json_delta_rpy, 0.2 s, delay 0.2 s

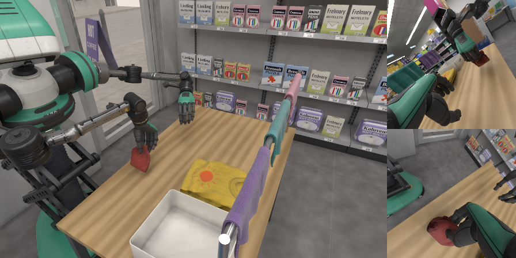R 475 109 99, 12 -38 -92, -26 88 -40, 6, tips 15 38 123, 21 59 125, 4 60 125, -12 55 122, -28 57 109. L 524 352 117, 19 -37 -91, -43 80 -42, 46, tips 15 -16 124, 21 -77 126, 4 -77 125, -13 -77 122, -28 -80 110. Base. Camera 1003 -428 666, -40 74 -55, 88 47 -2

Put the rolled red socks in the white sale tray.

{"right": {"position": {"x": 9.6, "y": -13.4, "z": 11.6}, "rotation": {"roll": -0.2, "pitch": -0.4, "yaw": -0.8}, "grip": 0.00}, "left": {"grip": 0.47}}
